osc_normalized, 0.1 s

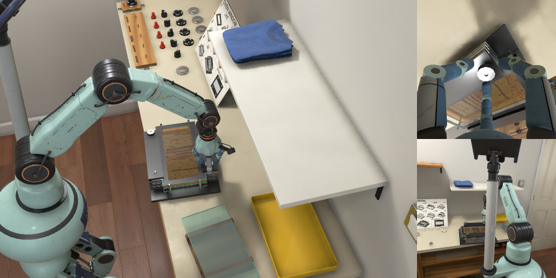R 538 22 92, 0 0 -100, -95 -30 0, 46, tips 0 -31 146, 27 15 147, -27 16 146. Base. Camera 296 -1136 1491, 14 67 -73, 97 -24 -3

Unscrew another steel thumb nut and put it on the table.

[0.000, 0.000, -0.002, 0.000, 0.000, 0.007, 0.49, 0.000, 0.016, 0.000, -0.016, -0.009, -0.003, 0.013, -0.007, 0.000, 0.000, 0.000, 0.000]
